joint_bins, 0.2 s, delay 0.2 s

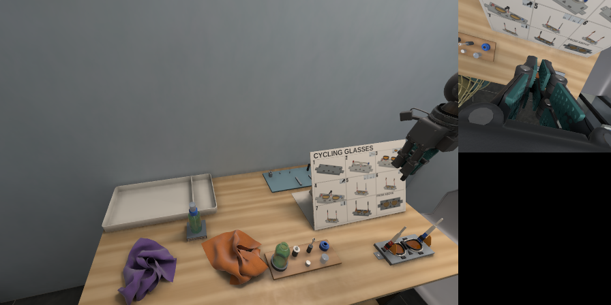R joints 170 59 15 115 -63 -74 14, 608 -450 324, 11 2 -99, 28 -96 1, 6. Torso joints 613. Base. Camera 137 9 678, 81 7 -59, 9 -100 0

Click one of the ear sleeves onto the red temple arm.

129 156 133 137 107 111 133 0 128 128 128 128
